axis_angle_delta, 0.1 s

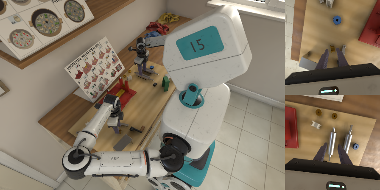R 514 -353 934, 0 -9 -100, -1 -100 9, 47. L 392 138 920, 0 1 -100, 44 -90 -1, 34. Base. Camera 32 453 1773, 33 -55 -77, -86 -52 0

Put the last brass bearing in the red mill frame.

right position: 0.0 0.0 0.0
left position: 0.0 0.0 -0.1; rotation: -0.43 -0.10 -0.90 0.5
base: 0.0 0.0 0.0
